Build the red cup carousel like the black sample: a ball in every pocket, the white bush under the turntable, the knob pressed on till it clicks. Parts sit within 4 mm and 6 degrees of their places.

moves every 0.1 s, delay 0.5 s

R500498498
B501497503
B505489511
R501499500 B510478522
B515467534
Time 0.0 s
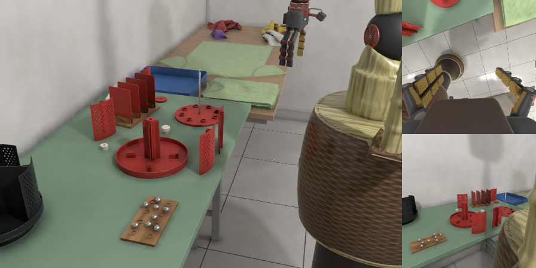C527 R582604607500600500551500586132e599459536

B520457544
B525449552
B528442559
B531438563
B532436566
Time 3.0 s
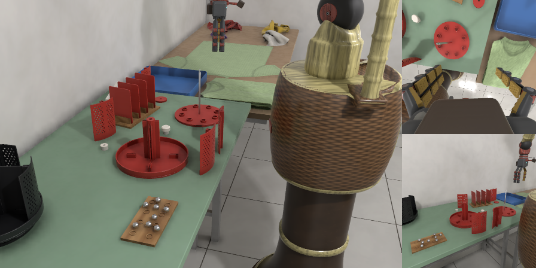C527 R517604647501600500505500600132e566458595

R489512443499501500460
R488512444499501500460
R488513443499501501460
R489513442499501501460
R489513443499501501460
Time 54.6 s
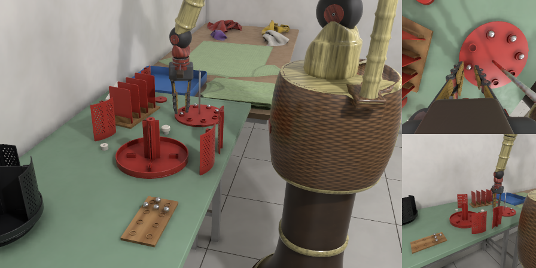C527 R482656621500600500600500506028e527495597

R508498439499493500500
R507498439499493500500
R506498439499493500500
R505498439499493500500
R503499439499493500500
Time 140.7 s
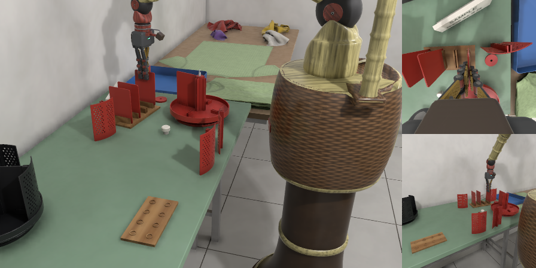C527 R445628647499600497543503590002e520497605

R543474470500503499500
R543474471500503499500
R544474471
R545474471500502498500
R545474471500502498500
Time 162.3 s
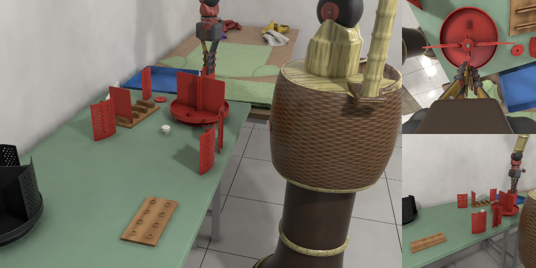C527 R508625640501600499416501553002e552469601

R501500500
hold
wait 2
R501505499
R501510499
R501511499
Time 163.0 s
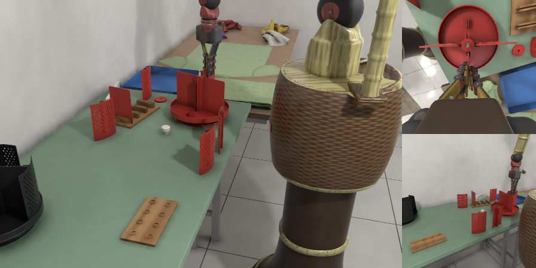C527 R508626640501600500415501553002e552470602

R500505499
hold
hold
hold
hold
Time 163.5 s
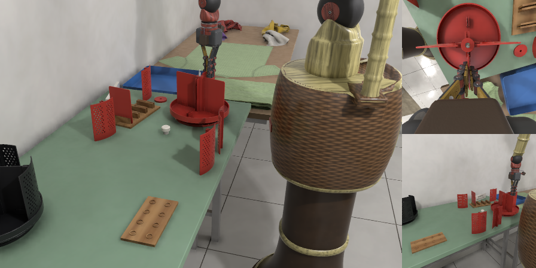C527 R508630641501600499415501553002e550472603

hold
hold
R501499499500500500510
hold
hold
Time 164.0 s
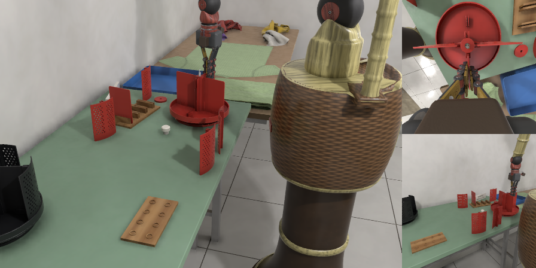C527 R508630640501600500415501553002e550473603

hold
hold
hold
hold
hold
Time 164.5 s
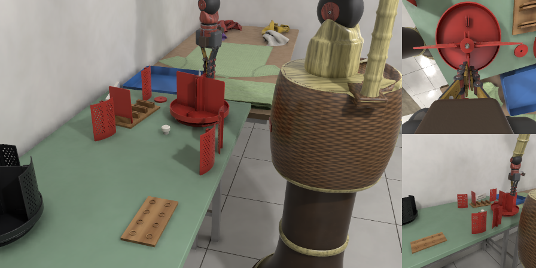C527 R508630640501600500416501553002e550473603

R502496499
R502491499
R501484499500500501504
R500473499500501501500
R498466500500504500500
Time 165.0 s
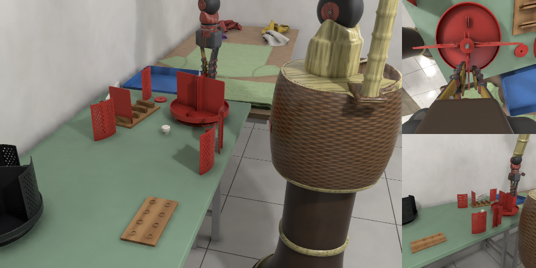C527 R508630640501600500416501553016e550473603

R488466502500510500500
R476474502500516500500
R463486498500520500500
R457497492500521500500
R455502485500521500500
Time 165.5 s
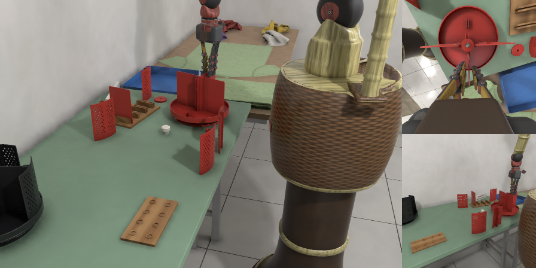C527 R508620641500600500417500557020e554467599

R456502482501521501500
R458502480501521501500
R459502480500520501500
R459502480500520501500
R458502480500521501500
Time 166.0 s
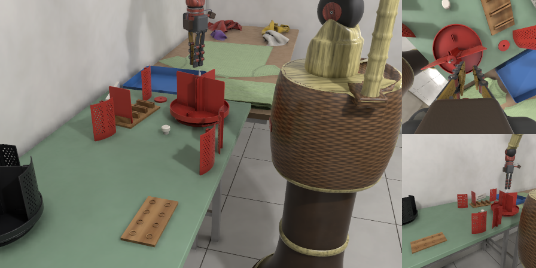C527 R490616639501600500439500579020e547469597

R458502479501521501500
R458502479501521501500
R458502478500520501500
R459503478500521501500
R458503479500521501500
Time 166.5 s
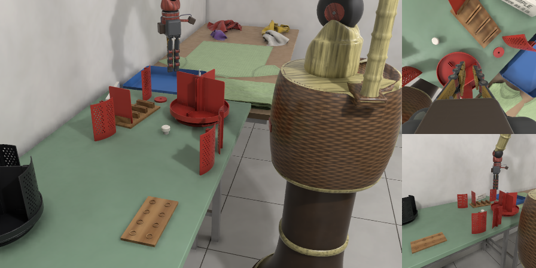C527 R469618629501600501470499596020e535475592

R458503479501521501500
R459504479501520501500
R460505479501520501500
R466506482500518501500
R472505485500514501500
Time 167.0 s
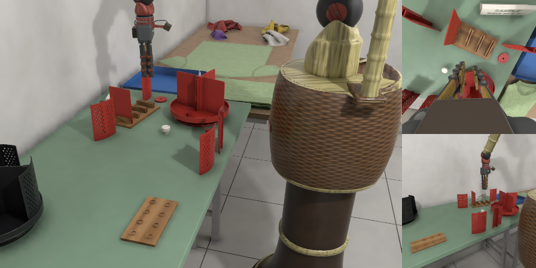C527 R445620618501600502510498599020e523484588

R483505491500510501500
R490503494500506501500
R497501498
hold
R502499500500500501500
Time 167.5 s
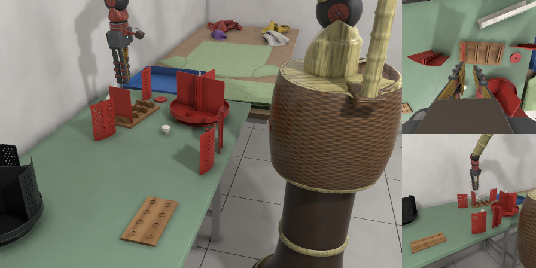C527 R428623609502600503538497593020e511495583

hold
hold
R501501499
R501506499
R502514499
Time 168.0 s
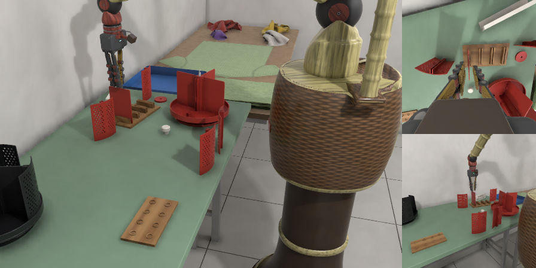C527 R425625608502600503543497590020e510497583

R501521500500500500480
R502522500
R501518500
R501509499
R502503499
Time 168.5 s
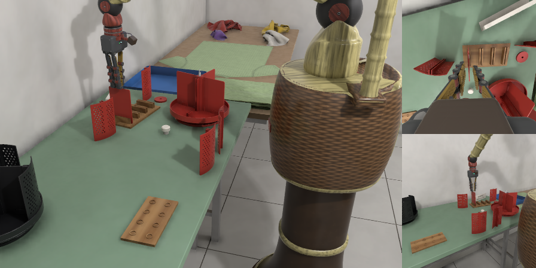C527 R425628608501600503543497590020e509499583

hold
hold
hold
hold
hold
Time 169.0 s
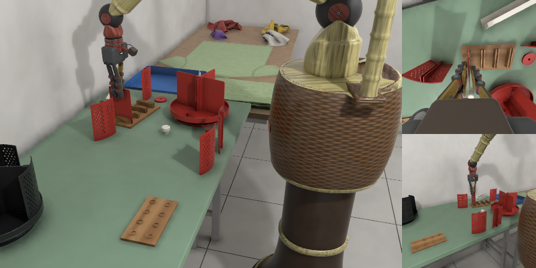C527 R425636608501600502543497590002e507504583

R501492499
R501485499
R502474499500498500500
R505467499500495500500
R514460500500487500500
R526458501500478500500
